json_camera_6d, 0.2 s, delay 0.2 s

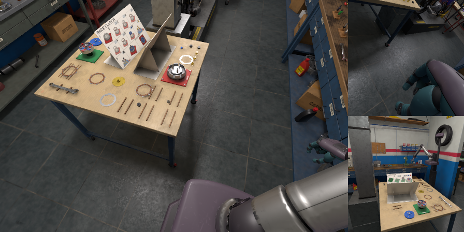R 580 165 706, 0 53 85, -21 -83 52, 13, tips 15 27 125, 15 67 125, 6 43 74, -10 40 66, -21 39 60. Base. Camera 908, 0 -53 -85
{"arm": {"position": [0.580, 0.165, 0.706], "rotation": [-0.978, 0.175, -0.111, -0.207, -0.827, 0.522], "gripper": 0.013, "thumb": [0.015, 0.027, 0.125], "index": [0.015, 0.067, 0.125], "middle": [0.006, 0.043, 0.074], "ring": [-0.010, 0.040, 0.066], "little": [-0.021, 0.039, 0.060]}, "base": [0.000, 0.000, 0.000]}

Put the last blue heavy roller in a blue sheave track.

{"arm": {"position": [0.580, 0.165, 0.707], "rotation": [-0.978, 0.174, -0.112, -0.207, -0.827, 0.523], "gripper": 0.013, "thumb": [0.015, 0.027, 0.125], "index": [0.015, 0.066, 0.125], "middle": [0.006, 0.043, 0.074], "ring": [-0.010, 0.040, 0.066], "little": [-0.021, 0.039, 0.059]}, "base": [0.043, -0.035, 0.114]}
